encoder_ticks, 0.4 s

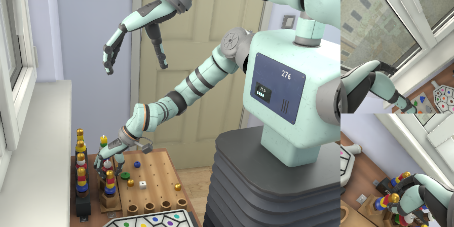R joints 31 28 -37 107 43 -109 93, 485 -146 124, 0 -1 -100, 98 -19 0, 24, tips 12 21 104, 20 58 105, 5 57 104. L joints 125 57 -83 100 122 -98 100, 482 84 530, 0 0 -100, -100 0 0, 81, tips 13 10 103, 18 -89 104, 3 -90 105. Torso joints 312. Base. Camera 637 590 705, -36 -82 -45, -93 37 8
2403,2362,1632,3268,2540,802,3103,24,12,21,104,20,58,105,5,57,104,3465,2701,1102,3185,3431,929,3191,81,13,10,103,18,-89,104,3,-90,105,312,0,0,2048

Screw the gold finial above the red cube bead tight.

2455,2549,1578,3237,2775,1227,2478,26,12,20,104,20,59,105,5,59,105,3464,2700,1102,3184,3430,929,3191,81,13,10,103,18,-89,104,3,-90,105,312,0,0,2048
